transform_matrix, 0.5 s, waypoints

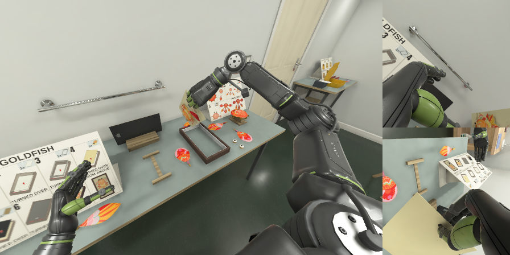R 537 -294 345, 72 3 -69, -31 91 -29, 0, tips 16 40 122, 21 51 125, 4 50 125, -12 48 121, -27 49 109. L 423 106 255, 47 -88 10, -83 -48 -29, 96, tips 15 12 123, 21 -106 124, 4 -106 125, -13 -107 122, -28 -104 102. Base. Camera 98 -42 603, 70 -37 -60, -47 -88 0
right matrix: -0.614 -0.313 0.725 0.537 -0.424 0.905 0.031 -0.294 -0.666 -0.288 -0.689 0.345; gripper: 0.000; thumb: 0.016 0.040 0.122; index: 0.021 0.051 0.125; middle: 0.004 0.050 0.125; ring: -0.012 0.048 0.121; little: -0.027 0.049 0.109
left matrix: -0.302 -0.829 0.471 0.423 -0.055 -0.478 -0.876 0.106 0.952 -0.291 0.099 0.255; gripper: 0.096; thumb: 0.015 0.012 0.123; index: 0.021 -0.106 0.124; middle: 0.004 -0.106 0.125; ring: -0.013 -0.107 0.122; little: -0.028 -0.104 0.102
base: 0.000 0.000 0.000

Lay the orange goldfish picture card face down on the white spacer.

right matrix: -0.314 -0.545 0.777 0.540 -0.847 0.531 0.031 -0.354 -0.429 -0.649 -0.628 0.315; thumb: 0.017 0.053 0.117; index: 0.020 0.040 0.120; middle: 0.005 0.047 0.123; ring: -0.012 0.045 0.120
left matrix: -0.304 -0.828 0.471 0.423 -0.054 -0.479 -0.876 0.106 0.951 -0.292 0.100 0.255
